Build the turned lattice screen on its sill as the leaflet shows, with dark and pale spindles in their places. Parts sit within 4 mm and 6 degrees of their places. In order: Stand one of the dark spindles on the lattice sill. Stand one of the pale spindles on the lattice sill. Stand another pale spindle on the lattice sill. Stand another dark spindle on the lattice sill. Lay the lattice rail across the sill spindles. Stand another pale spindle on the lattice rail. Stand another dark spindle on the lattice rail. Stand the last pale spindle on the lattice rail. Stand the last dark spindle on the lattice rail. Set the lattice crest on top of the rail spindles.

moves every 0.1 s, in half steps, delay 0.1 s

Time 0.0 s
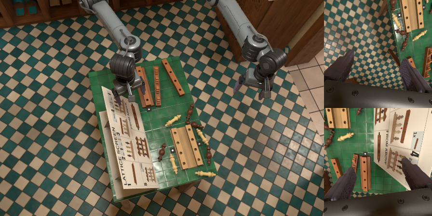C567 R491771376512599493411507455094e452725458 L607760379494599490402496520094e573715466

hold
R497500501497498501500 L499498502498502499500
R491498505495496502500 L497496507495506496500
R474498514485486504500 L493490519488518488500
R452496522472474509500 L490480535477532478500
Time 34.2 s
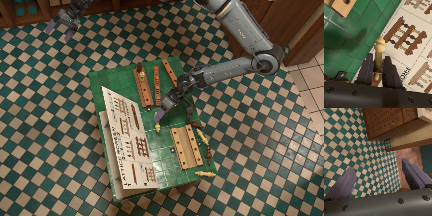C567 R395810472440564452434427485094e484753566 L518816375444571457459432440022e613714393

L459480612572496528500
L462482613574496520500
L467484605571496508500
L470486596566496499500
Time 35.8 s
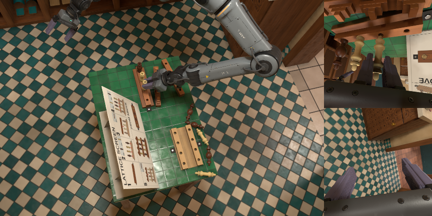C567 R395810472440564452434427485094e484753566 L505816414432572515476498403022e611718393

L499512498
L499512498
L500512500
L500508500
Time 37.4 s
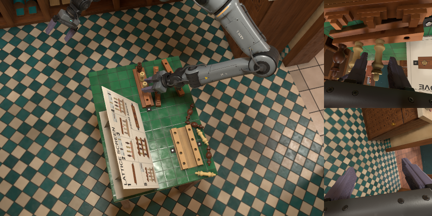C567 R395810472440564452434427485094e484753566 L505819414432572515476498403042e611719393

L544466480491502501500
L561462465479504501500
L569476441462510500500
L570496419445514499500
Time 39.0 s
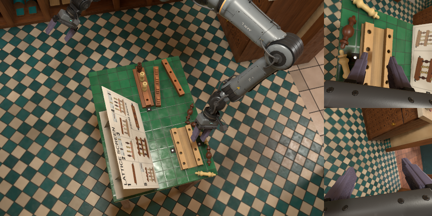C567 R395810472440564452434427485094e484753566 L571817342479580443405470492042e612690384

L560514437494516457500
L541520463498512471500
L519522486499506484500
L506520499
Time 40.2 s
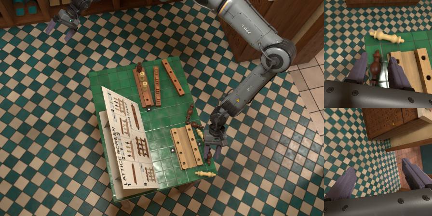C567 R395810472440564452434427485094e484753566 L583828330499579439400500501042e613705389

L499534506
L501522502
L501514502
hold
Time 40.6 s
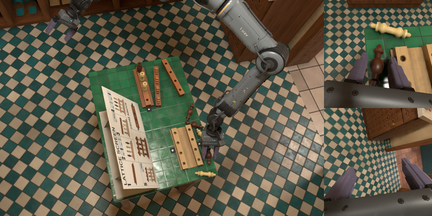C567 R395810472440564452434427485094e484753566 L583835331500578438400500500042e613711391

L498502501
L500500500500500500460
L500500500500500500460
L500500500500500500460
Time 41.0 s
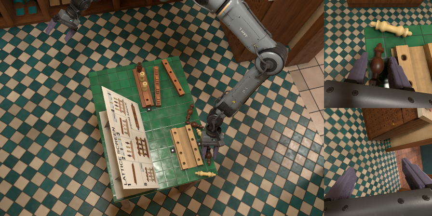C567 R395810472440564452434427485094e484753566 L583836332500578438400500500038e613711391

L500500500500500500462
hold
hold
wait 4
L500486500
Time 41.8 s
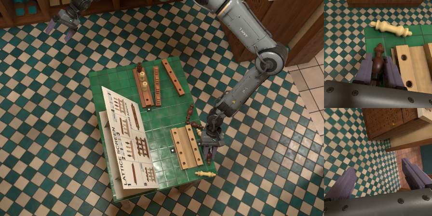C567 R395810472440564452434427485094e484753566 L583836332500578438400500500026e613712391

L497468499499498503500
L487454506499496510500
L473450521501492521500
L449462543503484538500
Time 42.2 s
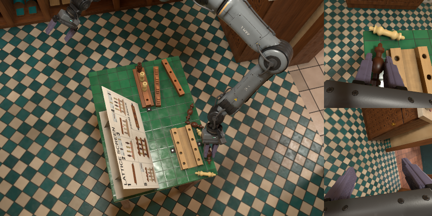C567 R395810472440564452434427485094e484753566 L579826334496578438400492496026e613702388

L427478561506476555500
L413486575511472564500
L409486580518470567500
L409486580527472566500
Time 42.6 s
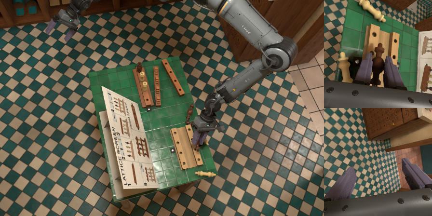C567 R395810472440564452434427485094e484753566 L561822349473576441417450474026e614701389

L409486580533472564500
L408486583540472560500
L409486585546474556500
L411486584552476550500
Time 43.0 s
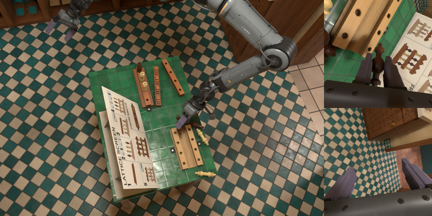C567 R395810472440564452434427485094e484753566 L541819368449574455455433441026e615703391

L411486584559476546500
L412486585565476540500
L413486587569476532500
L418486584569478523500
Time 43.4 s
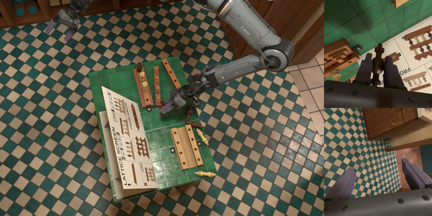C567 R395810472440564452434427485094e484753566 L521816387433571479488462408026e615708392

L427490576564482517500e488528500
L448502556549488510500
L468516532531492504500
L486520516514496500500
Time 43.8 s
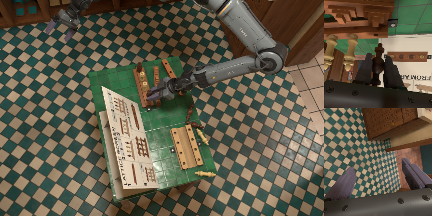C567 R395810472440564452434427485094e484753565 L509816400428569498500498400026e613715393

L496514505
L502508499
L502502499500500500500
hold
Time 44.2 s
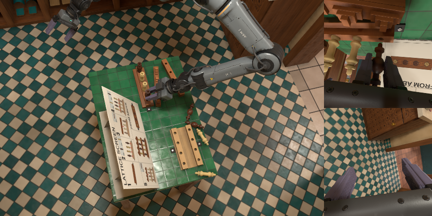C567 R395810472440564452434427485094e484753565 L508818400428569499501499400026e612717394

hold
L500506500
L502510499
L500512500
L500512500
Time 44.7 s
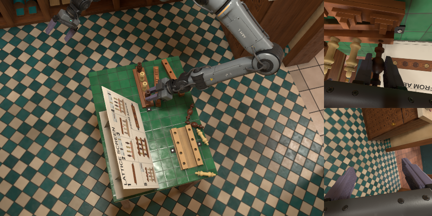C567 R395810472440564452434427485094e484753566 L508820400428569499501499400026e612718395

L500512500
L500514500
L500514500
L500512500
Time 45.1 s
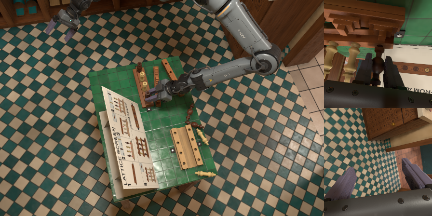C567 R395810472440564452434427485094e484753566 L508823400428569499501499400026e612720396

L500508500
hold
hold
L502500499502500499517
hold
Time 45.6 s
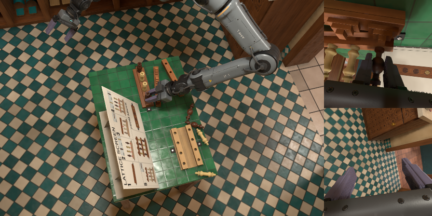C567 R395810472440564452434427485094e484753566 L508824400428569499501500400026e611721396

hold
hold
hold
hold
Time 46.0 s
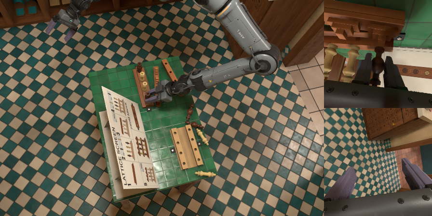C567 R395810472440564452434427485094e484753566 L508824400428569500501500400041e611721396

hold
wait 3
R500486500 L504490500
R504474500 L513476499
R518472496498498497500 L527452495500498500500
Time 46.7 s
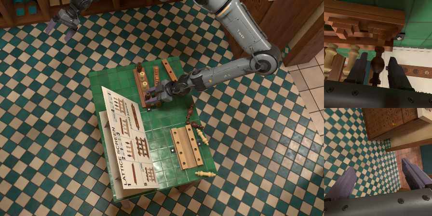C567 R395808472440564452434427485094e485752566 L509822400428569500501500400043e612718395

R538476488494496494500 L535432485
R567486479490494492500 L524430459500494500500
R593496471487490487460 L507440432500490500500
R608500469486488485460 L489452410500488500500
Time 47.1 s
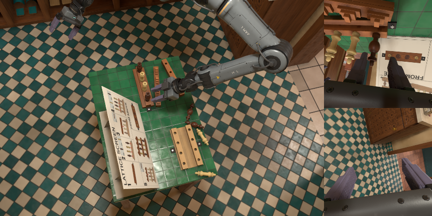C567 R407804469446564446430430486094e491747569 L515808394428570497504500400043e613700387

R614500467487488482460e536468516 L478458396498486501500
R615500466488488481500e530470514 L475462388498486501500
R616500468488488481500e530472510 L474462386500486500500
R617502468490488480460e530472507 L475462388500484500500
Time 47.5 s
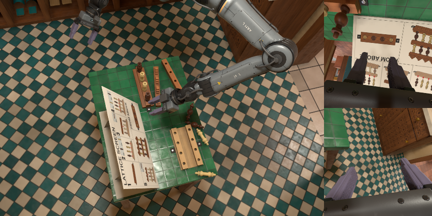C567 R432804461460565435423438486075e499740571 L510799370429569489515500401043e611695384

R617500468490488480474 L478462389500484500500
R617500468492488479500 L477462387500484500500
R618502467494488478500 L475462388500486500500
R618502469495488477500 L477464394500486500500
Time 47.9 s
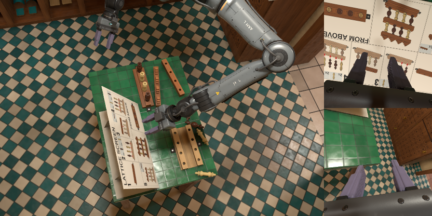C567 R458804454476565428415450483043e506735571 L505790345431569481526500404043e609698383

R618500469495488477500e502496503 L480472407500486500500
R618500469496488479500e466520514 L485502434500490500500
R616500471499488479500e448536511 L492532460
R615502473501486478500e475526494 L497540483499498498500
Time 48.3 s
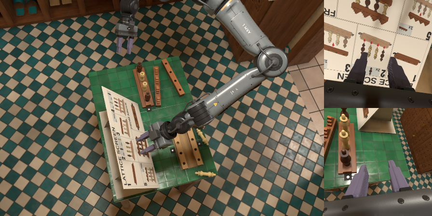C567 R485804447494566425410464476042e502738572 L501788327432569475534500406043e605709382

R617502472502488477500e512510478 L500532496
R620500470502488477500e529502470 L502518499
R619498471502488477500
R616498471505488478500e523506465
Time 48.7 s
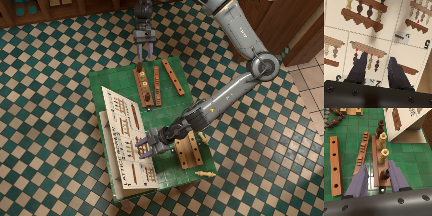C567 R511804441512566426408480467042e507739566 L501794326433570475535500406043e604712382

R612500473506488480500e507520463
R603506476507490481500e509518461
R591514479507490484500e505522462
R562530485504494488500e477538467
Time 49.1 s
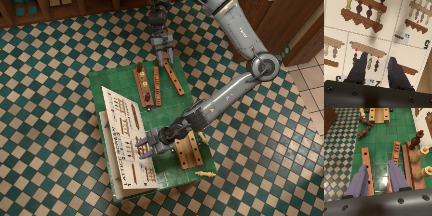C567 R535805435528567431409496459042e509743557 L501794326433570475535500406043e604712382

R531546493503496493500e456546475
R512542500e466532483
R503526501
R501512502
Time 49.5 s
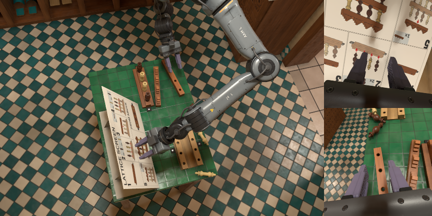C567 R542813433532567433410500457042e502750553 L501794326433570475535499406043e604712382

hold
hold
hold
R500508500
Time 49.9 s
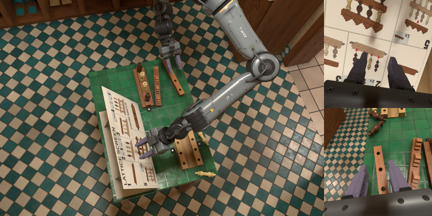C567 R542814434532567433410500457042e502750553 L501794326433570475535500406043e604712382

R499520498
R499534498
R501546497
R501548497
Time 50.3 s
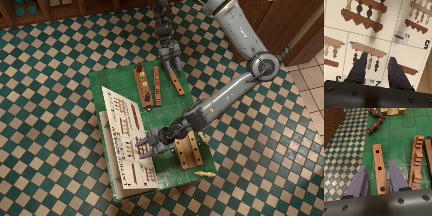C567 R542820433532567433410500457042e501751551 L501794326433570475535499406043e604712382

R500544500
R501542502e489514486
R498540501e488514484
R498528501e487512487
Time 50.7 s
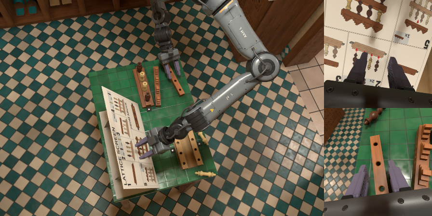C567 R542830433532567433410500457042e499754547 L501794326433570475535499406043e604712382

R500516500e486510492
R501510502e491506496
Re496502498
hold
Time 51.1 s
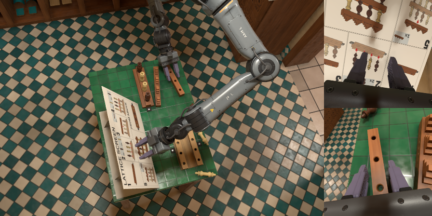C567 R542834433532567433410500457042e497756546 L501794326433570475535500406043e604712382

R499498498500500500460
R500498500500500500460
R500500500500500500460
hold
hold
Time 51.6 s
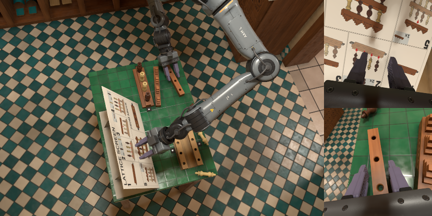C567 R542833433532567433410500457029e497756546 L501794326433570475535500406043e604712382

R500500500500500500470
hold
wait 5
R500484500
R497466499
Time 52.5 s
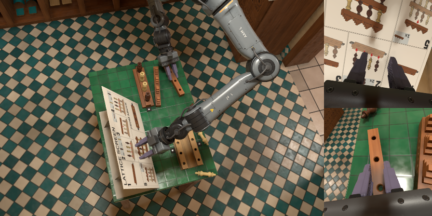C567 R542833433532567433410500457025e497755547 L501794326433570475535499406043e604712382

R487446494500502500500
R470432486500506500500
R442430475500508500500e496496517
R421434467500510500500e489504509
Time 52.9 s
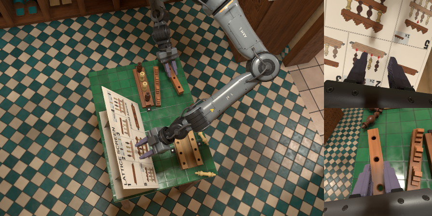C567 R537820431531567432409500459025e498753551 L501794326433570475535500406043e604712382

R406436462500512500500e491506501
R405434460500514500500e494506494
R407434461498514501500
R414442464498512501500
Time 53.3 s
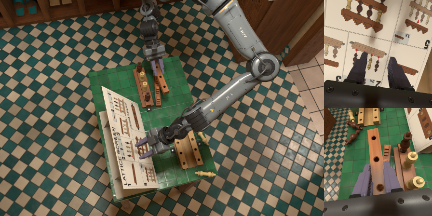C567 R517805423524567430405500468025e497754550 L501794326433570475535500406043e604712382

R435468472500508500500
R461494482500506500500
R483508492
R496510498
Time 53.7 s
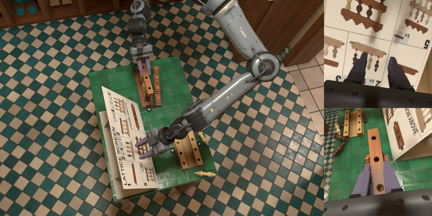C567 R504800418520567428404500474025e496756547 L501794326433570475535499406043e604712382

R500508500
hold
hold
hold
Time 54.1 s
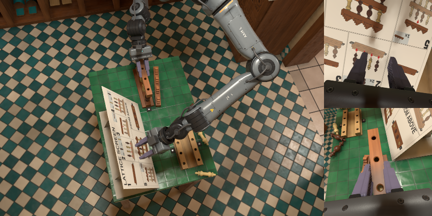C567 R504801418520567428404500474025e496756547 L501794326433570475535499406043e604712382

R498504501
R498508501
R501510502
R501510502
R500508500
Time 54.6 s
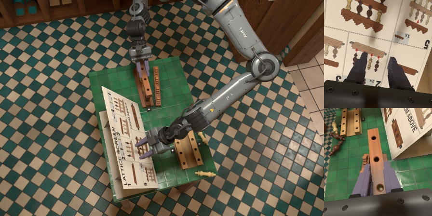C567 R504803418520567428404500474025e496756547 L501794326433570475535500406043e604712382

R500506500
R500504500
R500506500e491504501
R500506500
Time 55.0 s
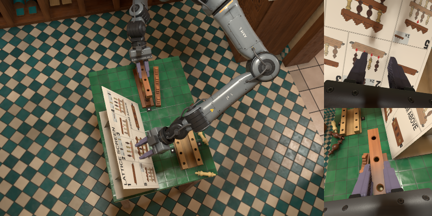C567 R504805418520567428404500474025e495756547 L501794326433570475535499406043e604712382

R498506501
R500506500
R500508500
R500508500
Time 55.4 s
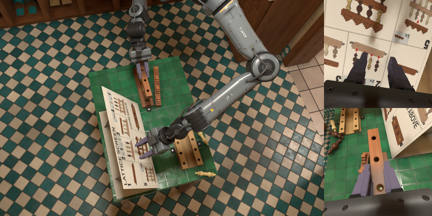C567 R504806418520567428404500474025e495757547 L501794326433570475535500406043e604712382

R500506500
R500504500
hold
hold
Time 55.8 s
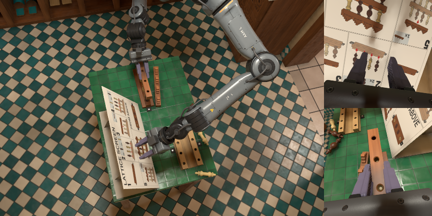C567 R504807418520567428404500474025e495757547 L501794326433570475535500406043e604712382

R500500500500500500513
hold
hold
hold
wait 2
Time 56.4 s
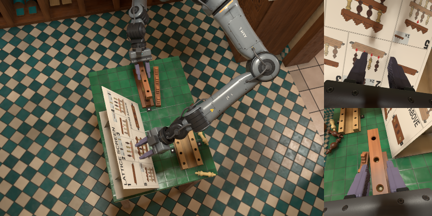C567 R504807418520567428404500474038e495757547 L501794326433570475535499406043e604712382

hold
hold
R499488506 L503502498497498499491
R495472510 L511504495491496496500
R481456514499500503500 L531510490475494487500
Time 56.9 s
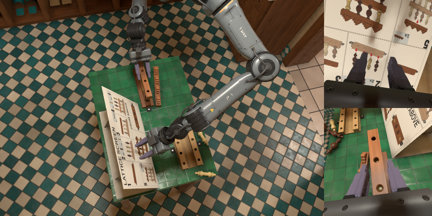C567 R504805419520567428404500474038e495756548 L502794325434570473536497407043e604712383

R461448517498502508500 L549518481462492477500
R429462518496504517500 L565524476455488465500
R400484517496506524500e460510523 L577526473453484451500
R380492515497506530500e451514519 L581526475460484443500
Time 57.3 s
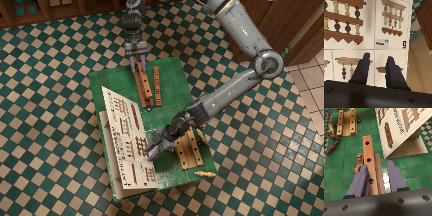C567 R492797422512567427403491476038e490756553 L514798321452571448538463415034e607710384

R372494518498508532500e454512517 L584526476468484437500
R372494518499508533500 L588528478478484431500
R373496520501508532500 L587528481491484428500
R371496519506508532500 L585526482505486429500
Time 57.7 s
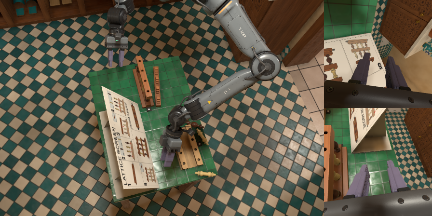C567 R464795427492567426408467481038e480759556 L533804316495571430519432430034e604716385

R371496519507506531500e452514499 L587526484515486429500
R373494520509506530500e448514497 L585524485526484432500
R373494522512508530500e450512491 L584526491536484437500
R372494521513508529500e449512487 L583528493547484447500
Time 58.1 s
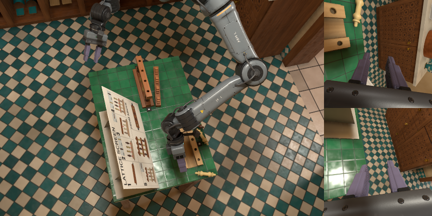C567 R435794431472567431417447482038e469762556 L552810313540571442492439421034e593733387

R374496521515508528500e448512485 L582528496555484456500
R377496522516508525500e448510481 L573528500559486466500
R383496521516508523500e448508481 L565528502558486476500
R409500516516506518500 L544528503546490488500
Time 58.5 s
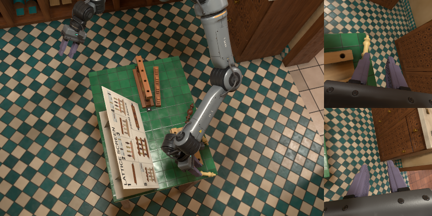C567 R407793436455567441428433480038e458764552 L570816312566571477488480403034e573741383

R438508510512504511500 L525528503532494494500
R468520508506502506500 L514526503515496498500
R489524505 L503522501
R499518503 L500512500
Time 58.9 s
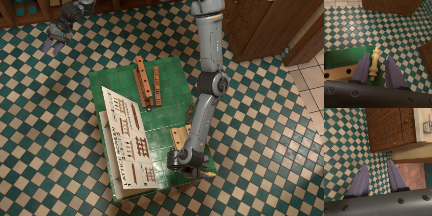C567 R395796438448567447433429477038e454764551 L575821312570571495492500400034e566738378

L500504500
hold
hold
L500510500502500499500
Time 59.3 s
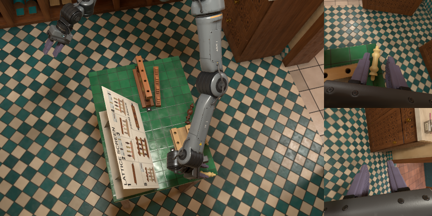C567 R395797438448567447433429477038e454764551 L575823312570571494492500400034e566738378

L498522501
L497534502
L498542501499500498500
L500540500
